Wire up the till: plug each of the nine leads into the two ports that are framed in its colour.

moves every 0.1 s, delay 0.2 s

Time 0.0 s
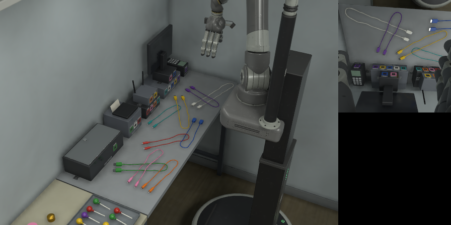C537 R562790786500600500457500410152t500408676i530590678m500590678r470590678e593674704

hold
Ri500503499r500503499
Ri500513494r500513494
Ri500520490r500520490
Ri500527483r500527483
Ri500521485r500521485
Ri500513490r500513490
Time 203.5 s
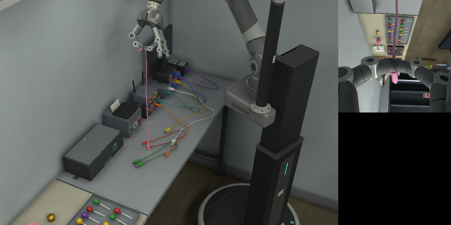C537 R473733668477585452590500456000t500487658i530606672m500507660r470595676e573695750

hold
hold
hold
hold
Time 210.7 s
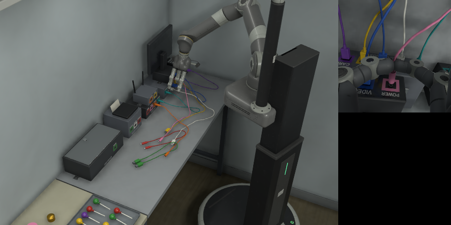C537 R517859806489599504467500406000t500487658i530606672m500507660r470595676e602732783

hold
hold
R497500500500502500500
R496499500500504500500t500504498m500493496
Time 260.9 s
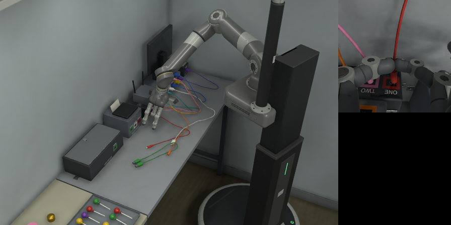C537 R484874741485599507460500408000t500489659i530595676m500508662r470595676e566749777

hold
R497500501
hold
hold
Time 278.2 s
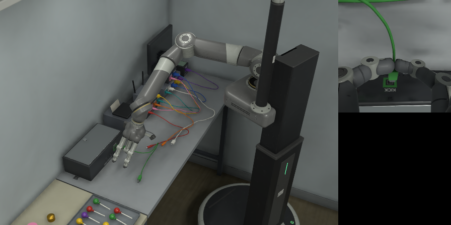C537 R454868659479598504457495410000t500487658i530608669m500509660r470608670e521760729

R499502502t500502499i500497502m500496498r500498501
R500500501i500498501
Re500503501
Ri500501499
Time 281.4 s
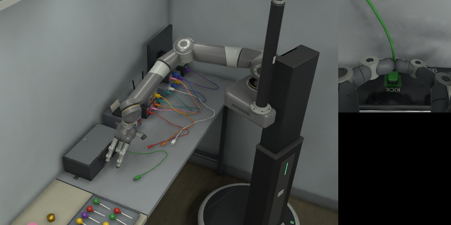C537 R445872664484599505459497409000t500487658i530604671m500509660r470605672e520764725

R490498507i500501499r500502499
R490498507i500502499e499504499
R489499508r500502499
Ri500502499r500502499
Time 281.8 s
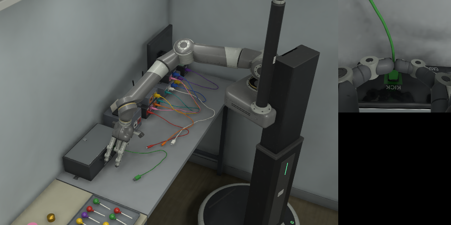C537 R443872665487599503460497409000t500487658i530604671m500509660r470604671e520765724

hold
hold
R491499505
R493499503499499501500i500501499
R495500502497499502500
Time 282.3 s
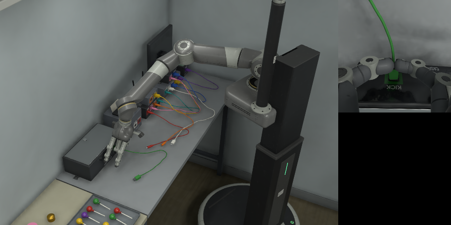C537 R443872665487599503459497409000t500487658i530606670m500509660r470607670e520766725

R497500500496500502500
R497501500497500502500
R496501500498500501500
R496500501502500499500
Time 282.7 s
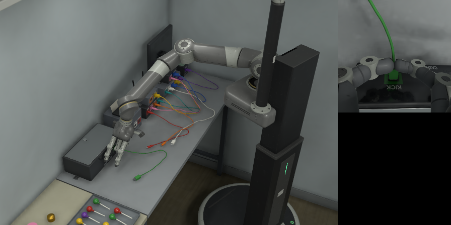C537 R443872665485599499460493409000t500486658i530607670m500509660r470607670e521766727

R496499502505500498500
R494499503i500501500r500501499
R492498504500499500500
R491499506498499501500
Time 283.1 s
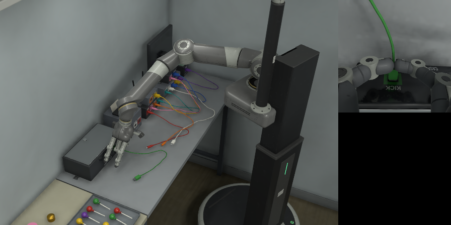C537 R443872665487599502459497409000t500486658i530607669m500509660r470607670e520766725

R490499506498500502500
R489499506
hold
hold
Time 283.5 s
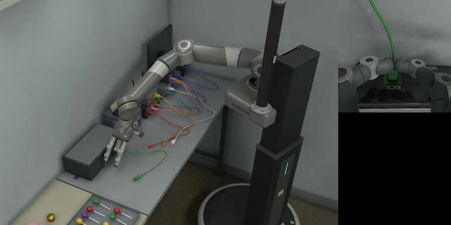C537 R443872665486599500460495409000t500486658i530608669m500509660r470608669e520766726

R492500504
R494500503
R496500501499500501500
R497500500498500501500
hold
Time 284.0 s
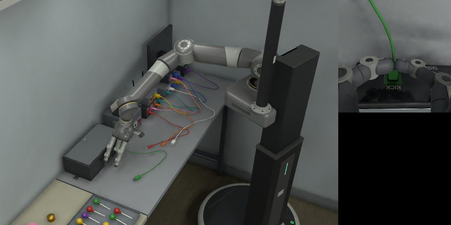C537 R443872665485599500460494409000t500486658i530608669m500509660r470608669e520766726

R497500500
R497500500502499499500e499503496
R497499501503499499500e497502493
R497499501500500500500e500502500
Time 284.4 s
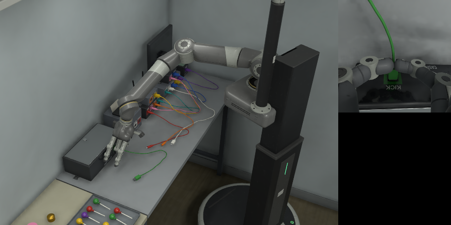C537 R443872665485599499459493409000t500486658i530608669m500509660r470608669e521766727

R497499501497500501500e501502504
R496501502500499500500e499499497
R496501502504499499500e496497489
R493500503e497501492
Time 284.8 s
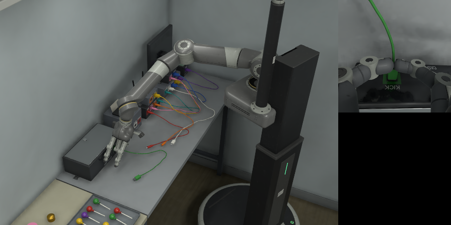C537 R443872665485599499459493409000t500486658i530608669m500509660r470608669e521767727

R491500505500500500500e500503499
R490499507498500501500
R488499507498500502500
hold
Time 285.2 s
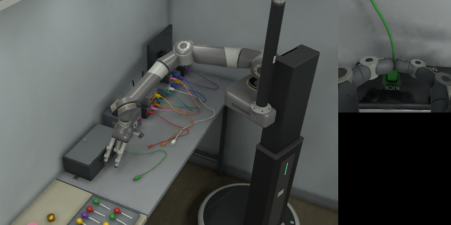C537 R443873665487599502460497409000t500486658i530608669m500509660r470608669e520767724

hold
hold
R496499503
R499499501
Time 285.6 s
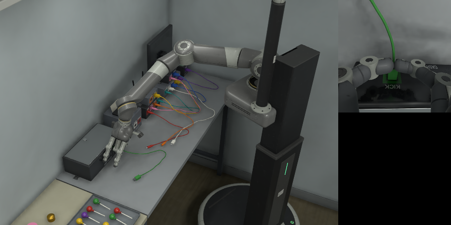C537 R442873665486599500459495409000t500486658i530608669m500509660r470608669e520767726

R501499500
R501499500m500496498
R501499499t500501499i500504497m500499499r500504497
Rt500498499i500512492m500503499r500511493
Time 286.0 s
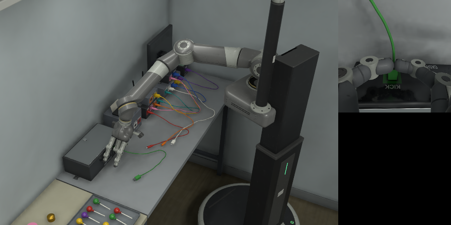C537 R442873665485599501459495409000t500486658i530608669m500509660r470608669e520766726

Rt500496499i500514489m500506499r500513491
R500500499i500512491m500506500r500511491
Rt500497500r500507494
hold
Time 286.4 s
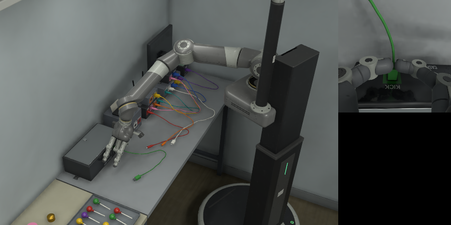C537 R443872665485599501460494409003t500485658i530620661m500511660r470618663e520766726

Ri500504496
hold
hold
R500500501i500504496
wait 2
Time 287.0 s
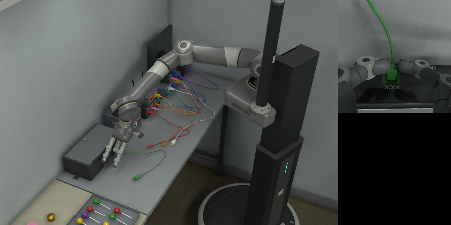C537 R443873665485599501460494409010t500482658i530622660m500515660r470625657e520766726

hold
R501497500
R502493500t500496500m500505500
R506488500500498500500t500493500m500507500
R511484501500496500500
R520484506500490500500e509486521
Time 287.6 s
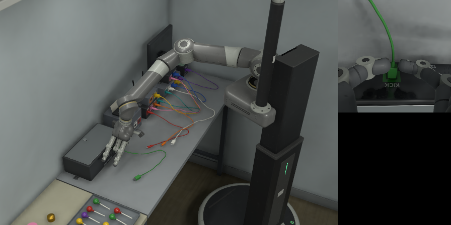C537 R443871665485599500460494409014t500480658i530622660m500517660r470625657e520765726

R529487512499482500500m500502500e514488531
R538492521499474499500e521487540
R543496527499469499500e525486542
R545499529499467500500e529489543
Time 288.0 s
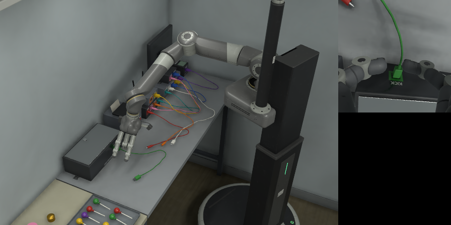C537 R453864668485599497480494402024t500476657i530622660m500522660r470625657e524759736

R545501528500466499500e529490538
R542505526500468499500
R536509523499472499500
R526509517499481499500
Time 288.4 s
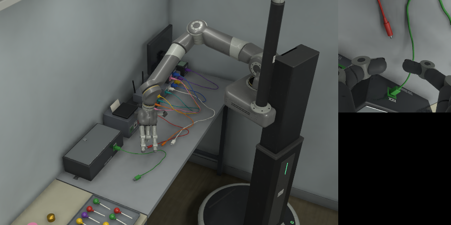C537 R473864680488599490529494405024t500475657i530622660m500523660r470625657e537754754

R516508511500489499500
R507505504500495499500
hold
hold
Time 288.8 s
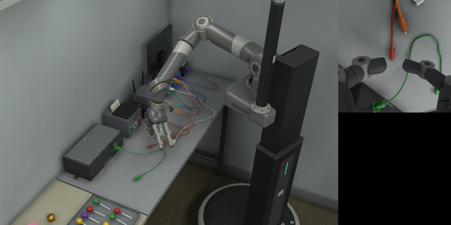C537 R483868686492599486553493415024t500475657i530622660m500523660r470625657e545752762

hold
R500505501501499500500t500506500i500503497m500495500
R501511502e498509499
R502518502m500495500e499514501
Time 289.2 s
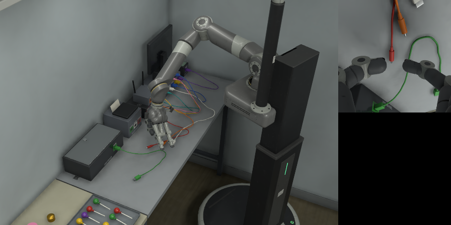C537 R483868686492599486553492416024t500475657i530622660m500523660r470625657e545752762

R502522503500499500500t500499500m500499499e499515501
R502522502t500501499i500502498m500496498r500497503
R501519501t500498500i500504496m500499500r500500501
R500514500t500501499i500503497m500497499r500498502
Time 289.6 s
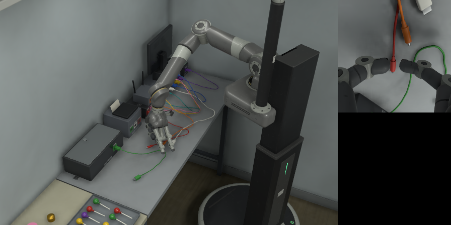C537 R484877687493599487555493417015t500480658i530621661m500518660r470625657e544757762

R500510499t500502501i500505496m500500501r500501499
R500507499t500501500i500504496m500499500r500501499
R500504500t500502501i500505496m500501501
Ri500505496r500502498
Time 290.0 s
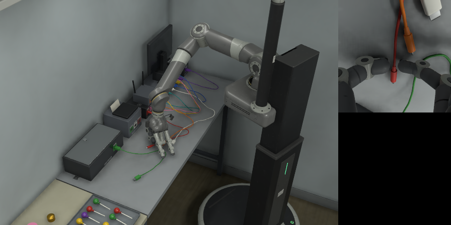C537 R484882687493599487555493417012t500481657i530621661m500516659r470623658e543761761

Rt500503501i500504496m500497501r500502498
R501501500t500504500m500496500
Rt500504500m500495500
Rt500504501m500495500
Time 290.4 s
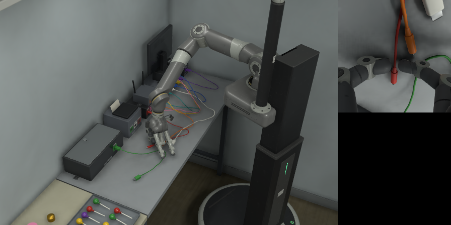C537 R484883687492599487555493417008t500483657i530624658m500515660r470623659e542761761

Rt500503501m500495500
Rt500503501m500495500
R500500500t500504500m500495500
R500496500m500494499
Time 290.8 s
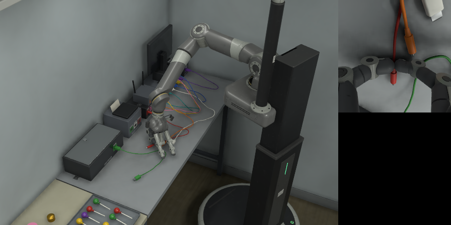C537 R484883687492599487555493417000t500487658i530624657m500509660r470622659e542761761

R500491500t500500499m500498498
R500487500t500503498i500498502m500494496r500501499
R501487500t500504497i500494505m500492495r500497503e504494504
R500492500t500503499i500493506m500494497r500494504
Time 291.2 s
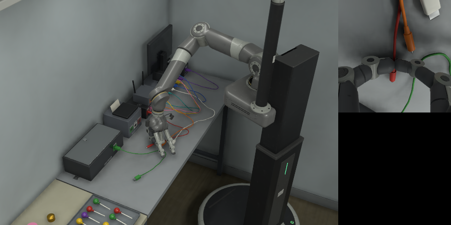C537 R484880687493599487555493417000t500488658i530624657m500508661r470622659e543760761

Ri500492506r500495504
Ri500492506r500495504
Rt500503498i500492506r500493505
Ri500493505r500496503
